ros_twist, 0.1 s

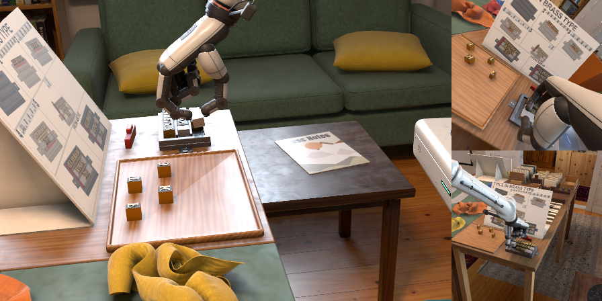R 597 -127 50, -10 1 -99, 99 12 -10, 6, tips 24 47 155, 25 85 157, 9 64 90, -15 61 80, -31 59 73. Camera 503 997 474, 4 -91 -40, -100 -2 -5

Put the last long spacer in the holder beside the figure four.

twist: {linear: {x: 0.005, y: -0.017, z: -0.050}, angular: {x: -0.01, y: 0.00, z: -0.09}}
gripper: {position: 0.000}
thumb: {thumb_x: 0.000, thumb_y: 0.000, thumb_z: 0.000}
index: {index_x: 0.000, index_y: 0.000, index_z: 0.000}
middle: {middle_x: 0.000, middle_y: 0.000, middle_z: 0.000}
ring: {ring_x: 0.000, ring_y: 0.000, ring_z: 0.000}
little: {little_x: 0.000, little_y: 0.000, little_z: 0.000}
